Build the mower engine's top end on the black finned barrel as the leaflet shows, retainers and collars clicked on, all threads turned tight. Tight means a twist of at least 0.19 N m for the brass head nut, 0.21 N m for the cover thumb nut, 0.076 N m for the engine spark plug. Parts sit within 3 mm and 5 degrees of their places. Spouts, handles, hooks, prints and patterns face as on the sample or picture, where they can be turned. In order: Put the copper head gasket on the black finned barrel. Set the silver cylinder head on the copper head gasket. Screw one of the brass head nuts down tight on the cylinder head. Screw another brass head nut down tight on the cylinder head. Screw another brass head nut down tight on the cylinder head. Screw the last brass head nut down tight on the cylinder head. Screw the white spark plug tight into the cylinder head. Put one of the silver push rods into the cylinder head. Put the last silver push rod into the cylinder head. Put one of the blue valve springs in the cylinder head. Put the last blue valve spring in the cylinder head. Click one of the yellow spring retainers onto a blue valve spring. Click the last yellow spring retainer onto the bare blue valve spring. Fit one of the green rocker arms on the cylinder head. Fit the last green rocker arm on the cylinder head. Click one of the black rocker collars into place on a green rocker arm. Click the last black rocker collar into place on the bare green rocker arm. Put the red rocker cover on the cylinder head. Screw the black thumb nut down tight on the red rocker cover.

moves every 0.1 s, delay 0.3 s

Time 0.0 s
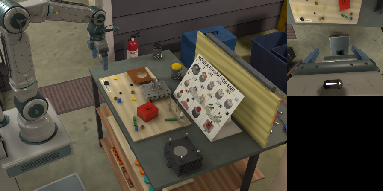C539 R449713576499600500550500413110e387629521

hold
B505500496
B518500487
B535499475
R503501501 B549498464
B554498460
B551498465
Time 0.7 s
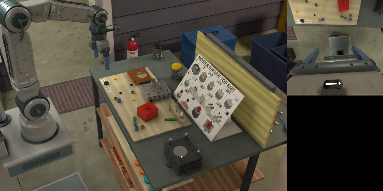C539 R453713576500600500549500413110e389629522

B539499474
B522500485
hold
hold
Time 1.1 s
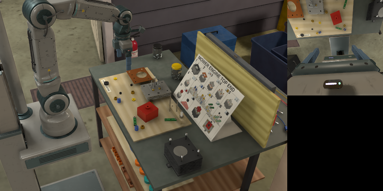C539 R479713577499600500539500408110e408629529

hold
hold
hold
hold
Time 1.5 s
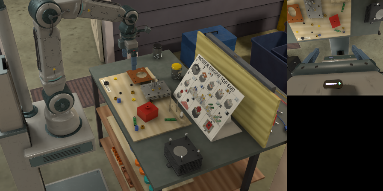C539 R483713577499600500538500407110e413629531

R500499508
R500499518500499500500
R500504534500494500500
R501512546500488500500
R501519555500481500500
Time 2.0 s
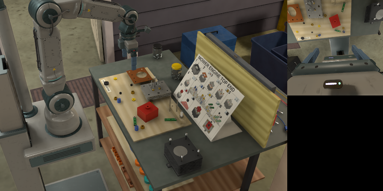C539 R483713578499600500538500407110e413629531

R501523556500478500500
R500525555501476500500
R500526554501474500500
R500527551501473500500
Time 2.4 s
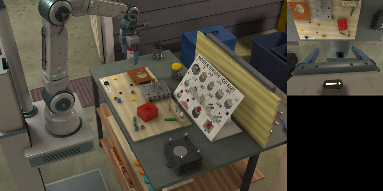C539 R483717594499600499551500414110e423630538

R501527547500475500500
R501521536500480499500
R500515524501486499500
R499507512
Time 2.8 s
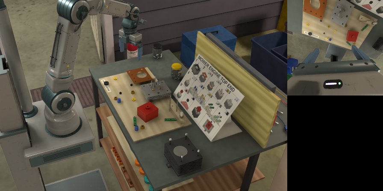C539 R483727616499600500578501437110e436635550

hold
R501500500500500500500
hold
hold
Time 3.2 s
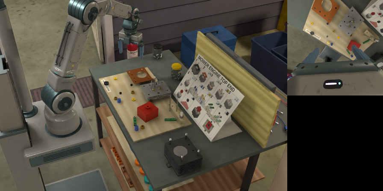C539 R483734627500600500589500455110e442639558

R500497502
R500496507500499500500
R500504520500496500500
R500515532500491500500
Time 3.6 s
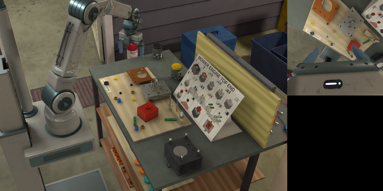C539 R483734627500600500589500455110e442639558

R500529543500484500500
R500537546500478500460
R499544546500474500460
R500548543500472500467
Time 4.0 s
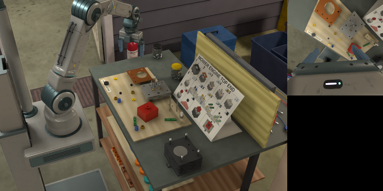C539 R483735634500600500592500460110e445642563

R500551539500471499500
R500554535501472499500
R499557530501474499500
R500558525501476500500
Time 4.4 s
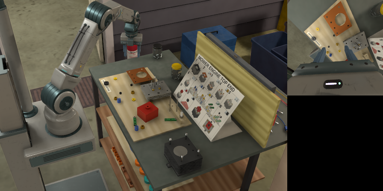C539 R483752652499600499600501493062e455656578

R500553517500483500500
R501545509500491500500
R500529504
R500516501501499499500
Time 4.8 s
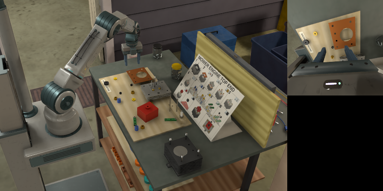C539 R482774665500600499596500529062e461673591

R500505500
hold
hold
R501507499500500501500
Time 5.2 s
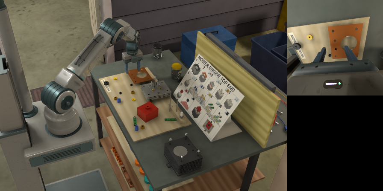C539 R483787667500600499593500537062e463682595

R502514499
R502518499
R501516500
R499513500
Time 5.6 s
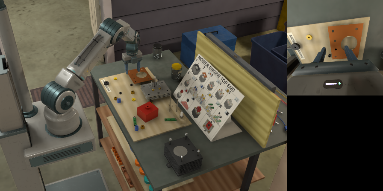C539 R483788667500600500593500537062e464683595

R500509500
R500504500
hold
hold
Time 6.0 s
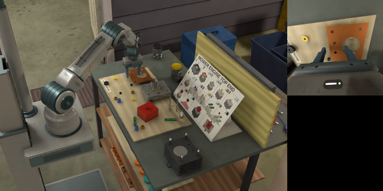C539 R483795667500600500593501537062e465687597

R500500500500500500473
hold
hold
hold
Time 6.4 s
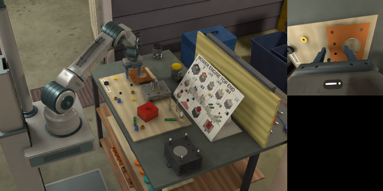C539 R483796667500600500593500537062e465688597

hold
R500500500500500500493
R500500500500500500504
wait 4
R500496500
R500490499
R501479498
R501468497500502500500
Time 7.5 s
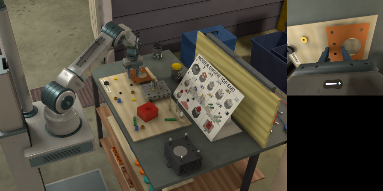C539 R483796667500600500593501537040e465688597

R502453492500509500500
R502445485500517500500
R505443474500525500500
R507448466500529500500
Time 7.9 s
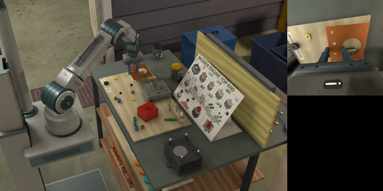C539 R483787666499600500594501535040e464683595

R509455458500531500500
R509462453500532500500
R510469449500533501500
R510475446499534501500
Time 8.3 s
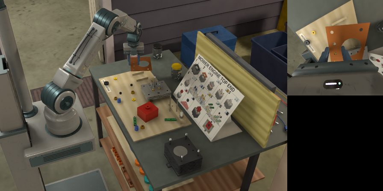C539 R486765655500600500600500501040e460666585

R511480444499535500500
R511485443499536500500
R511488443500536500500
R512492442500537500500
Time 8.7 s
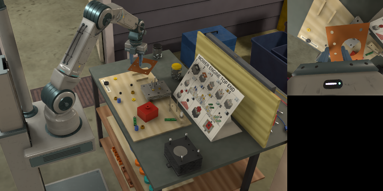C539 R489754635499600500590501456040e454651571

R511494443500537500500
R511496443499537500500
R511498443499536500500
R511500442500536500500
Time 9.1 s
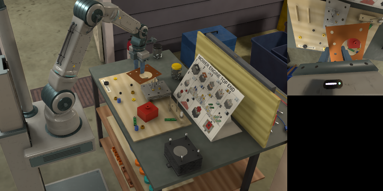C539 R494749612500600500556501417040e447642559

R511502442500536500500
R511504442500536500500
R512505442499536500500
R511506441499536500500
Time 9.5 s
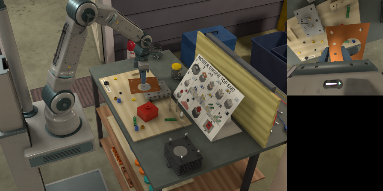C539 R498749589500600501509501400040e442637550

R511507441500535500500
R511509441500534500500
R512510441500533500500
R512511440499532500500
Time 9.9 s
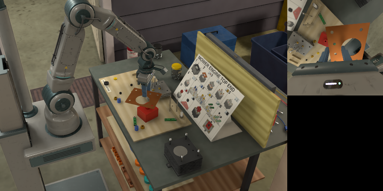C539 R503751566500600500459500409040e441635544

R511512439499530500500
R511514439499528500500
R511516439500521500500
R512517440500514500500
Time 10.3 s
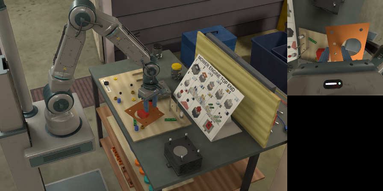C539 R508756542500600500423500436040e444636539

R510516446
R508515456499502500500
R505512472
R503508486
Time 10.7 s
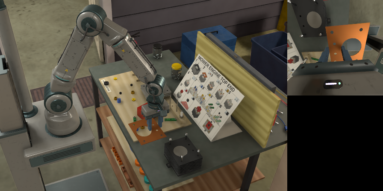C539 R512762518499600501409500459040e453639534

R501503495
hold
R500500500
hold
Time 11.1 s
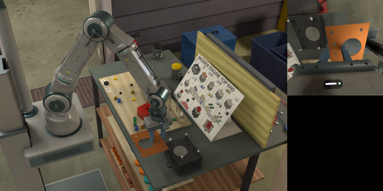C539 R514767508500600500409500460040e460643529

hold
hold
hold
hold
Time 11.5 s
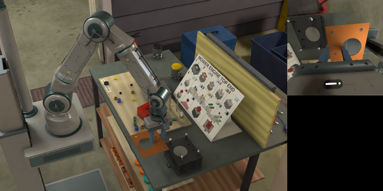C539 R515767508500600500409500459040e460643529

R507500501
R517501502
R532502505
R543503506
R551505507
R553506507
R552507507500501500500
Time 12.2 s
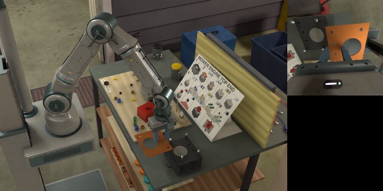C539 R521767509500600500409500459040e464645530

R548508507
R536509505
R523508503
R510505501
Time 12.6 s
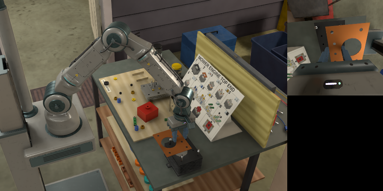C539 R541769511499600500408499460040e477656532

R504502500
hold
hold
hold
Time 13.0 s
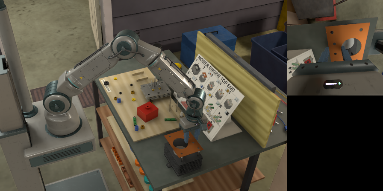C539 R552773513499600500408499460040e484664532

R500502500
R500504500
R500505500
R500505500
R500506500
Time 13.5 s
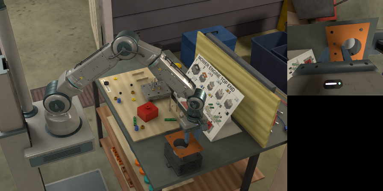C539 R553773513499600500408500460040e484664532

R500506500
R500504500
hold
hold
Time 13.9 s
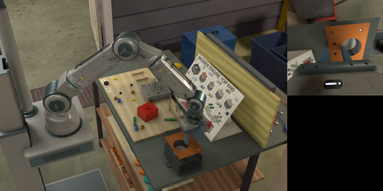C539 R553775513499600500408500460040e485665532

hold
R499509500
R499517500
R500521500
R500516499
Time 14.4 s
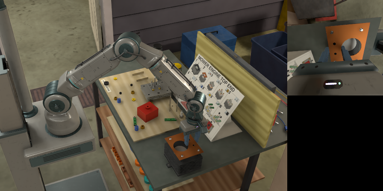C539 R553776513499600500408500460040e485665532

R500509499
hold
R499500500
hold
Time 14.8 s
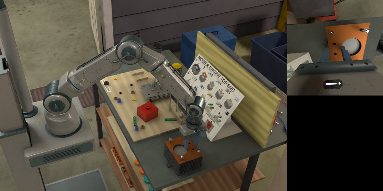C539 R553784513499600500408499460040e488669532

hold
R499500500500500500512
hold
hold
hold
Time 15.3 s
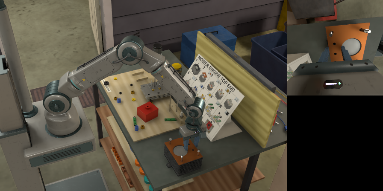C539 R553784513500600500408500460043e488669532

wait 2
R500496500
R500491502500499500500
R497483511500497500500
R493477523500494500500
R489475537500483500500
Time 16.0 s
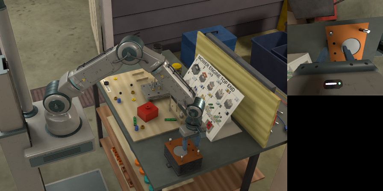C539 R552783513500600500408500460052e487668532

R486479546500471500522e480478510
R485483550500464500500
R485486549500461500500
R485489549500460500500
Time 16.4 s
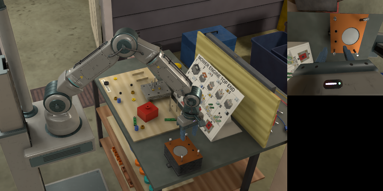C539 R548774526500600500419500441061e481660536

R485491548500459501500
R486491547500459501500
R486492546500459500500
R486493545501458500500
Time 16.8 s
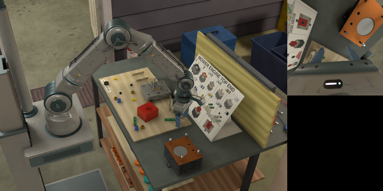C539 R543769543500600500456500410074e476656539

R486494545500458500500
R486494544500458501500
R486495545500458500500
R487495544500458500500
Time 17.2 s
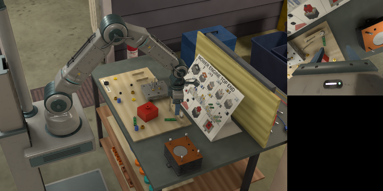C539 R537766561500600500513500401074e472653542

R486496545500458500500
R486496546500458500500
R486497546500459500500
R486497547500459500500
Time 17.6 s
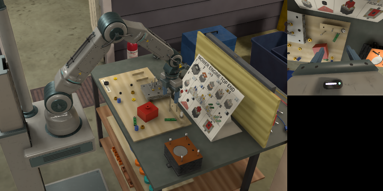C539 R532764579500600500566500425074e470652545

R485498549500460500500
R485499550500461500500
R484500551500462500500
R483502553500466500500
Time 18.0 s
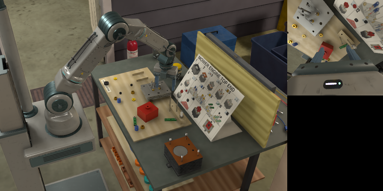C539 R525763600500600500598500480074e471655551

R483504554500471500500
R485508549500483500500
R487511541
R492511526501499500500
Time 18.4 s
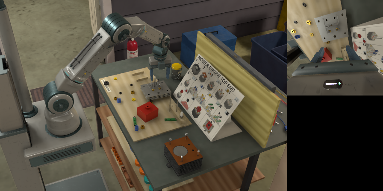C539 R519763618500600500597500523074e473659557

R496508512
R500504502
hold
hold
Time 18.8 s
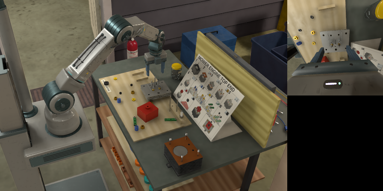C539 R515767633500600500594500534074e474665567

hold
R500511500
R500522500
R500532500
R500533500500501500500
